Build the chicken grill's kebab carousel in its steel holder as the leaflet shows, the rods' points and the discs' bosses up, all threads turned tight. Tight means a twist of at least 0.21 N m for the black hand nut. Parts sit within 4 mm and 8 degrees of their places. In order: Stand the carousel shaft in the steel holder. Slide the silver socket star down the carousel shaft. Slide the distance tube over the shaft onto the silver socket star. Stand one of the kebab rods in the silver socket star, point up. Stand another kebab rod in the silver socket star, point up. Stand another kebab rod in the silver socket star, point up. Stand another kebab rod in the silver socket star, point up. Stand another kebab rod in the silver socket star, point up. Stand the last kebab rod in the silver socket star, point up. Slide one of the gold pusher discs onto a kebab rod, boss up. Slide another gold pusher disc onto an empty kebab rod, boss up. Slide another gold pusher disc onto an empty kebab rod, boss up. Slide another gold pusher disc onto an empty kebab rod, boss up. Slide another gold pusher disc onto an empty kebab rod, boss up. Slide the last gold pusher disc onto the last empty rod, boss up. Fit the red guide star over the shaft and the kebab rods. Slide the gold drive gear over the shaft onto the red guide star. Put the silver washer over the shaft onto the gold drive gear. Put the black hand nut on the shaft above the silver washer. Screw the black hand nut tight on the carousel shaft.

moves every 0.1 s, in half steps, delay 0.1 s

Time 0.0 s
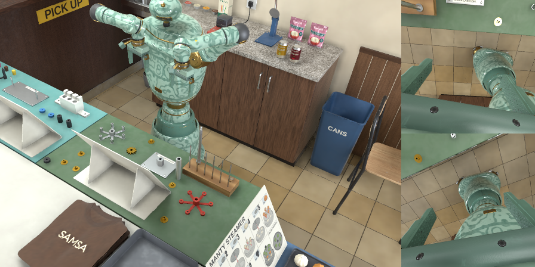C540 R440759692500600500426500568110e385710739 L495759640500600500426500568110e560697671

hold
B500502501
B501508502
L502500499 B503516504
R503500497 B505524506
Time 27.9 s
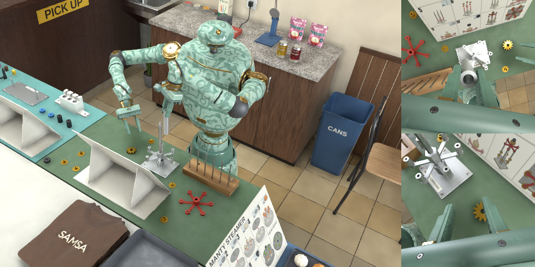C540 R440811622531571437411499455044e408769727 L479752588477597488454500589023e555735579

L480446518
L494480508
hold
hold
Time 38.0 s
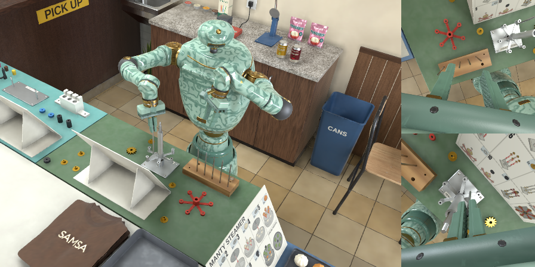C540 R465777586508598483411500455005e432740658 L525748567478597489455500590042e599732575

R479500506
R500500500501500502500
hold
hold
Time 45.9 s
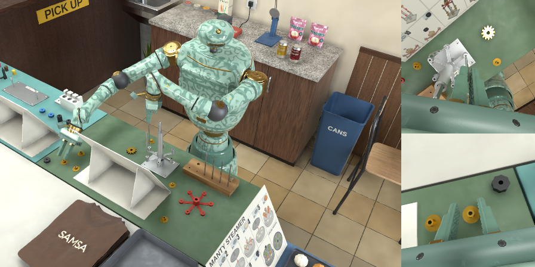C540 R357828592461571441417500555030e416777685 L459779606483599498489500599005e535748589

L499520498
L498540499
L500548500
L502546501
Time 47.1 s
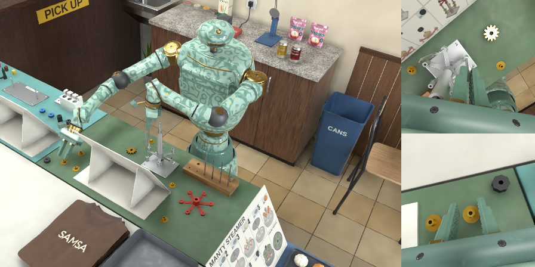C540 R357828592461571441417500555030e416777686 L459789606483599499489499599018e536756589

hold
L501484502
L500460500
L506432498
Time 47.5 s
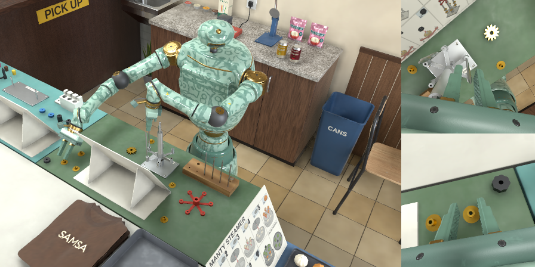C540 R357828592461571441417500555030e416777685 L459788606483599498489500599020e536755589

L517414495
L537418485
L562438471e551466468
L582468459500500500500
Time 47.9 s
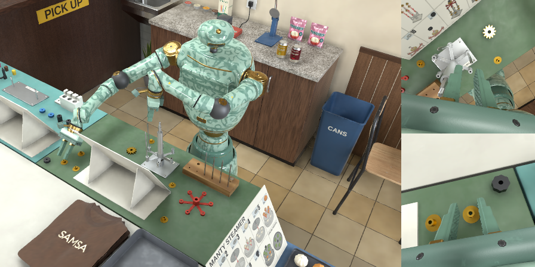C540 R357828592461571441417500555030e416777685 L461775605483599498489500599020e538743587

R500498500 L590494452
L592514452
L591526454
L589534455e590536471
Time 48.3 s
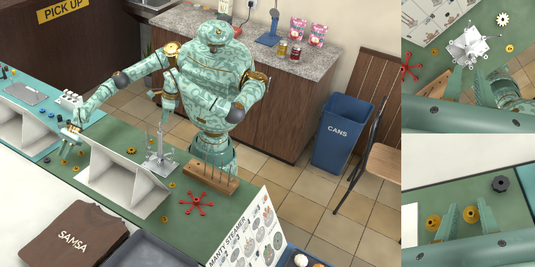C540 R357828592461571441417500555030e416777686 L480770595482598498489500599020e555743578

L589540457e587544478
L590544459499500498503e589544484
L590546460e591542490
L589546463e591542498
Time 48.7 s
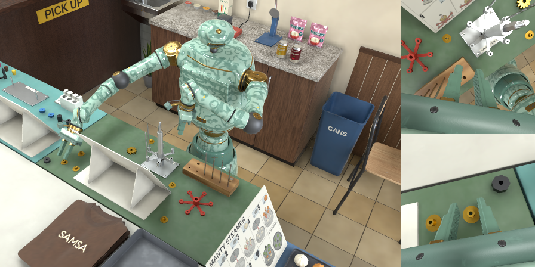C540 R357828592461571441417500555030e416777685 L498778585482598498489500599020e574751572

L588548467
L589548469
L590548473
L571538481
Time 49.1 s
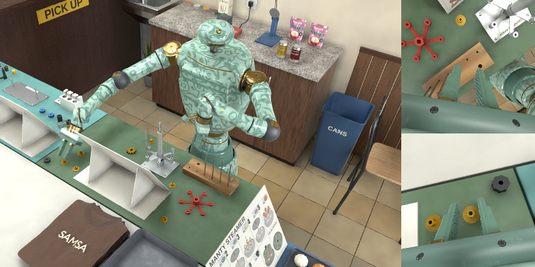C540 R357828592461571441417500555030e416777685 L517788577482598498489500599023e594760573

L536518494
L508504500
L500498500499500498500
hold
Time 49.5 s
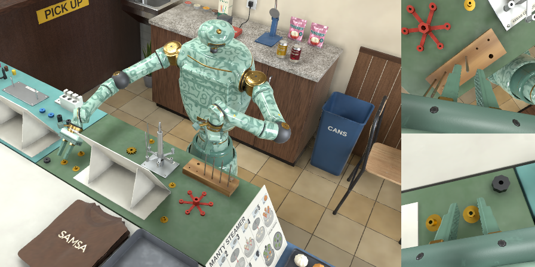C540 R357828592461571441417500555030e416777685 L526793575483598498489500599023e604763575

L502518501
L501552504e503544510
L501562504501500502495e508550512
L502542501
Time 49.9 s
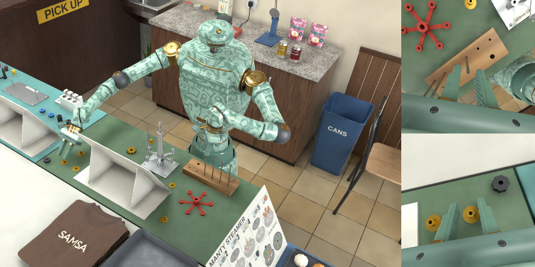C540 R357828592461571441417500555030e416777685 L526797575483599498489500599023e604767576

L502516499498500501500
L501504502
hold
hold
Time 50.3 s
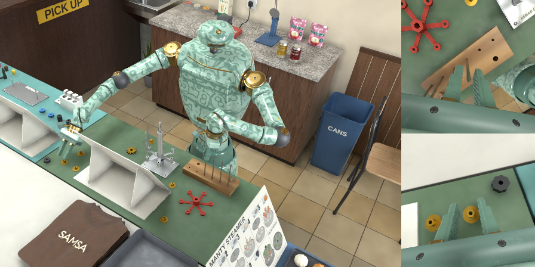C540 R357828592461571441417500555030e416777686 L526803575483598497489501599018e605771577

L500498500500500500482
hold
hold
hold
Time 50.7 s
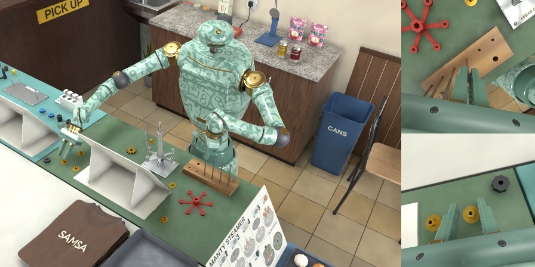C540 R357828592461571441417500555030e416777686 L526803575483598497489501599005e605771577

hold
hold
L501466502
L495434506
L471424521
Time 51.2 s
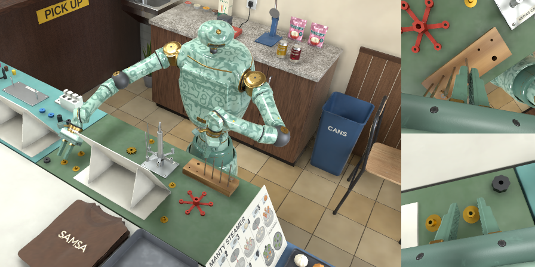C540 R357828592461571441417500555030e416777686 L526799575483598497489501599005e604769576

L443434540
L426448551502500499500
L419460558e409468488
L416470561e400474494
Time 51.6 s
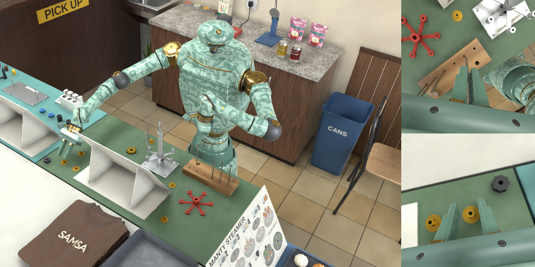C540 R356828592461571441417500555030e416777686 L514786584484599498489500599005e592758572

L414474561e402474500
L414478561e402474508
L414480561e403476517
L414484563e404480522
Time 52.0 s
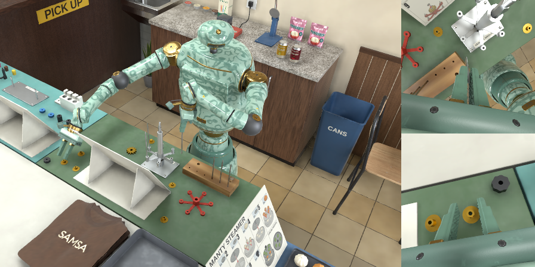C540 R356828592461571441417500555030e416777686 L496781596484599498489500599005e571752573

L414486563e403482531
L413490564e406484536
L420494561e414488540
L452498542501500502500e447496526
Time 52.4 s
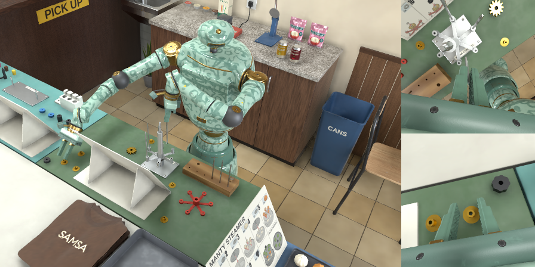C540 R357828592461571441417500555030e416777685 L478779610484599498489500599005e551748579

hold
L500500500
hold
L500502500
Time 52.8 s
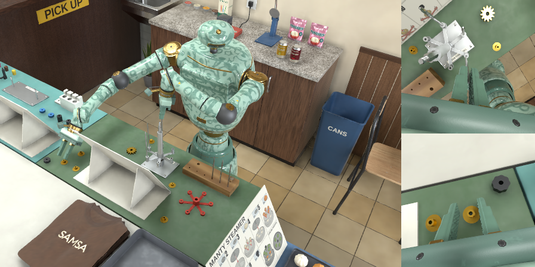C540 R357828592461571441417500555030e416777686 L474779613483599498489500599005e544747583

L501518502
L500538500
L500550500
L501548502
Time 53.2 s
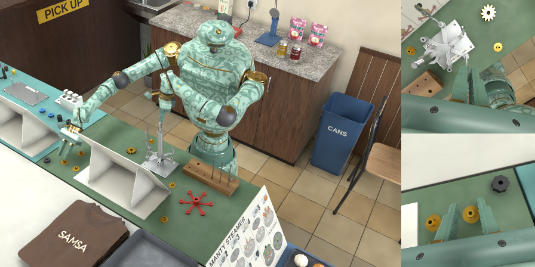C540 R357828592461571441417500555030e416777686 L474784613483599498489500599005e544750582

L501530502
hold
hold
hold
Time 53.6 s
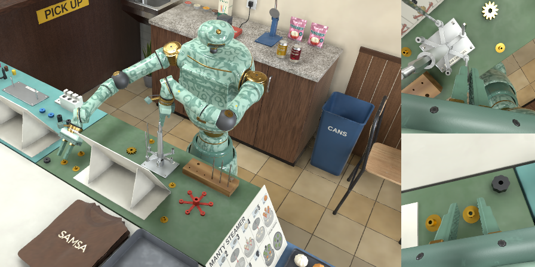C540 R357828592461571441417500555030e416777686 L474790614483599498489500599005e545755582

hold
L502500499500500500515
hold
hold
hold
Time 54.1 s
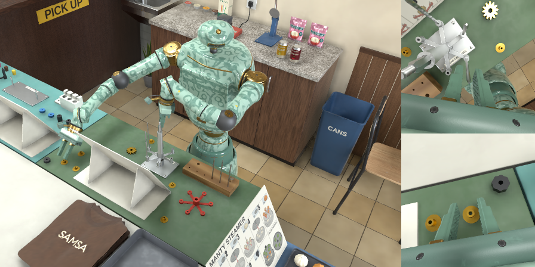C540 R357828592461571441417500555030e416777686 L474790613483599499489500599020e545755582

L501492502
L501468502e496480501
L503442497e498460501
L523434479e520454490
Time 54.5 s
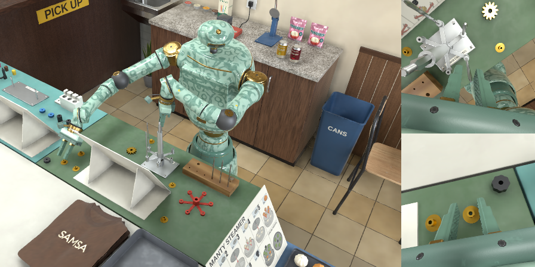C540 R357828592461571441417500555030e416777686 L474789614483599498489500599020e545754582

L546442459e548460477
L568470442e570484469
L577494431e584508467
L583512427e591524469
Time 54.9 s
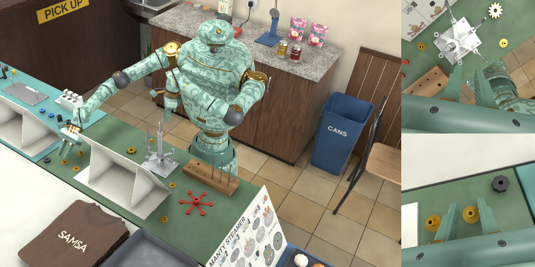C540 R357828592461571441417500555030e416777685 L480776607483599498489500599020e554746578

L585518429e595528476
L586524431e595530482
L588526430e595532490
L588530432e595534497
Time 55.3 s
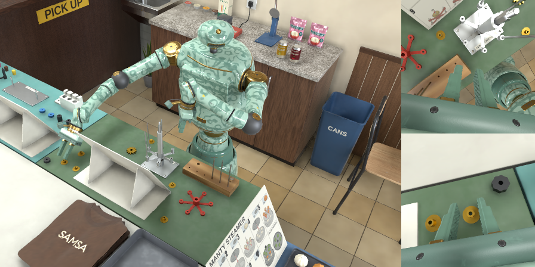C540 R357828592461571441417500555030e416777686 L499779590483598498489500599020e573752572

L589530436e597532504
L591532442e597532511
L592534445e595532518
L596538457e595530524
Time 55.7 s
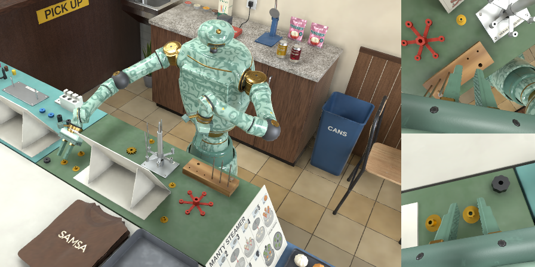C540 R357828592461571441417500555030e416777685 L517786576483598498489500599020e594759573

L591538471e590524529
L561524486e556512521
hold
hold
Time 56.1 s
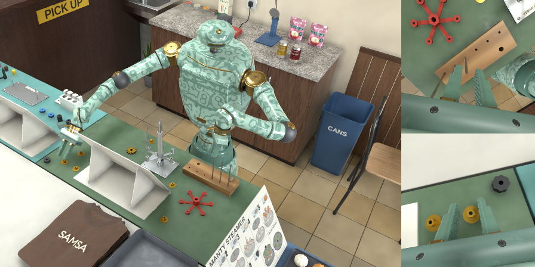C540 R357827592461571441417500555030e416777685 L534793569483598498489500599020e611764578

hold
hold
hold
L504534501499500502500
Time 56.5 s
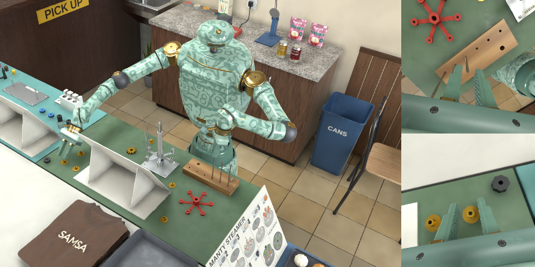C540 R357828592461571441417500555030e416777686 L534793569483599498489500599020e611764578

L505564503497500503497
L505556503497500503500
L502528501
L501508502
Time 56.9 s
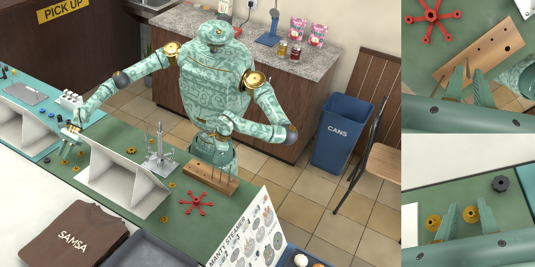C540 R357828592461571441417500555030e416777686 L535801569482598497489501599017e614770580

hold
hold
L501500502500500500483
hold
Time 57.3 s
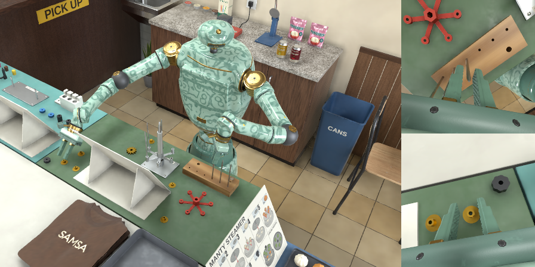C540 R357828592461571441417500555030e416777686 L535803569481598497489501599017e614770580

hold
hold
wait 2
L500466500
L494436500
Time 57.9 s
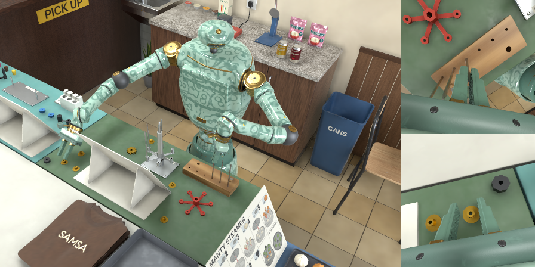C540 R357828592461571441417500555030e416777686 L535803569481598497489501599005e614770580

L464428506
L430440510500500500500
L408456513e401478469
L400470513e397486476
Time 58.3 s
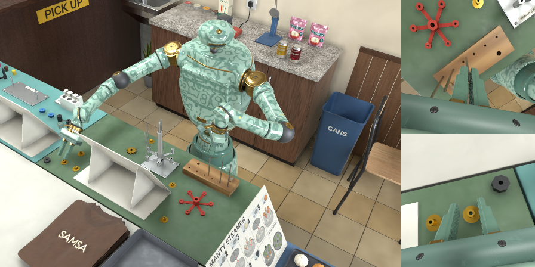C540 R357827592461571441417500555030e416777686 L530792570482598497489501599005e605763575

L400480513e397488485
L398482514e400488492
L396484516e396488500
L396486516500500500500e396488508
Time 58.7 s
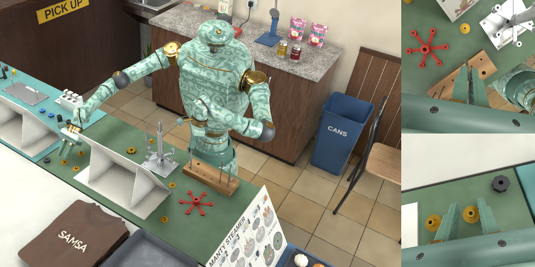C540 R357828592461571441417500555030e416777685 L509786573483598497489501599005e583760572

L396486516e396486514
L397484518e400484522
L401478523e406482528
L409474525e412478533
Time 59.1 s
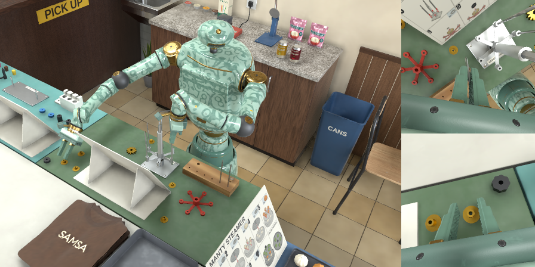C540 R357828592461571441417500555030e416777686 L487783577483599498489500599005e561756575

L444482517
L481492506
hold
hold
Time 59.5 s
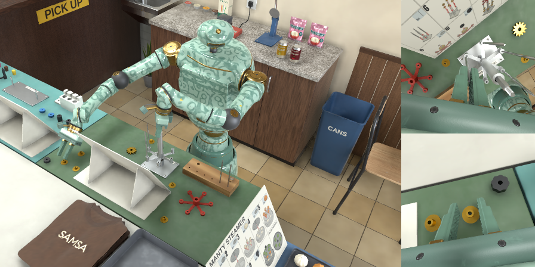C540 R356828593461571441417500555030e416777685 L472779581483598497489501599005e549752580

L499520502
L497538503
L499548502
L501544502
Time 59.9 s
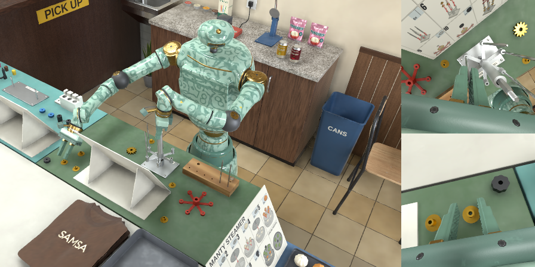C540 R356828592461571441417500555030e416777685 L472783581482598497489501599005e549756580

L502530501
hold
hold
L501500502502500499500
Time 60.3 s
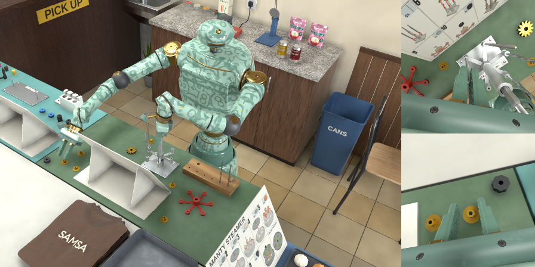C540 R357828592461571441417500555030e416777685 L472789581482598497489501599005e550760580

hold
hold
hold
L501500502500500500515
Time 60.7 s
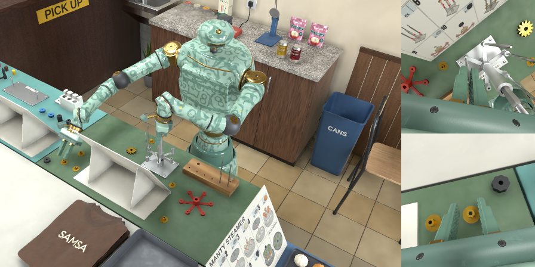C540 R357828592461571441417500555030e416777685 L472789581482598497489501599005e550760580

hold
hold
hold
L502494499
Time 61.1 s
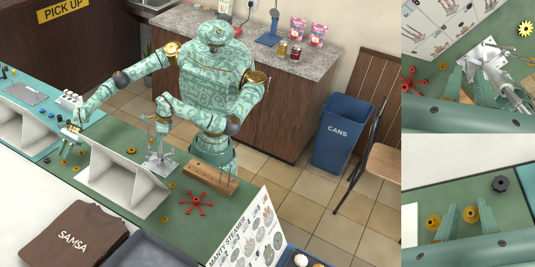C540 R357828592461571441417500555030e416777685 L472789581482598497489501599020e550760580

L500470500
L504444499
L527432494
L556440483e544464479
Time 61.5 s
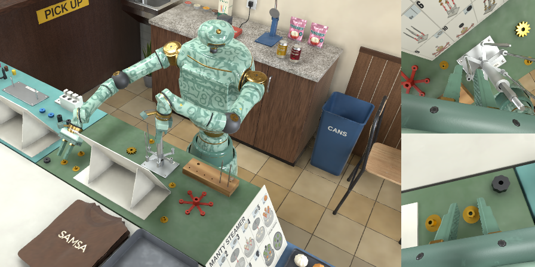C540 R357828592461571441417500555030e416777685 L472784581482598498489500599020e549756580

L580468474502500499500e569488473
L595498469e588508472
L603514467e601520476
L605522469501500498503e601522482
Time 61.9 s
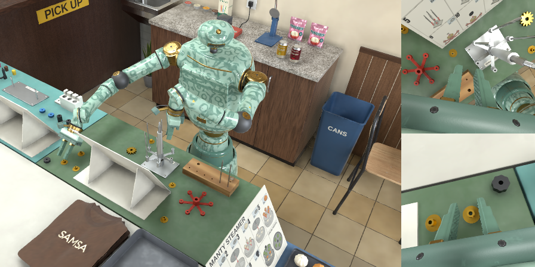C540 R357828592461571441417500555030e416777686 L487777576482598498489500599020e563752575

L604526471e600524491
L603530474e599526497
L605530475e602526505
L604532479e600526512
